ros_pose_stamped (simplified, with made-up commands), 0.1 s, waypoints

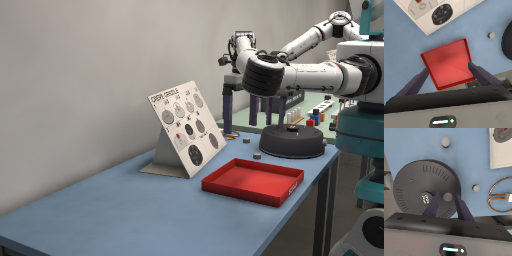R 458 -86 101, -1 0 -100, 100 -2 -1, 45. L 346 323 186, 0 0 -100, 0 -100 0, 128. Base. Camera -369 1375 502, 64 -73 -25, -75 -66 0
right_pose: {position: {x: 0.4584, y: -0.0863, z: 0.1014}, orientation: {x: -0.716, y: -0.698, z: 0.002, w: 0.001}}
right_gripper: {position: 0.0455}
left_pose: {position: {x: 0.3458, y: 0.3229, z: 0.1861}, orientation: {x: 1.000, y: 0.001, z: 0.000, w: 0.000}}
left_gripper: {position: 0.1280}
base: {forward: 0.0000, left: 0.0000, turn_left: 0.000}

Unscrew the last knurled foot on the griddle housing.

right_pose: {position: {x: 0.4581, y: -0.0865, z: 0.0930}, orientation: {x: -0.716, y: -0.698, z: 0.001, w: 0.001}}
right_gripper: {position: 0.0055}
left_pose: {position: {x: 0.3456, y: 0.3229, z: 0.1862}, orientation: {x: 1.000, y: 0.001, z: 0.000, w: 0.000}}
base: {forward: 0.0001, left: 0.0001, turn_left: 0.001}
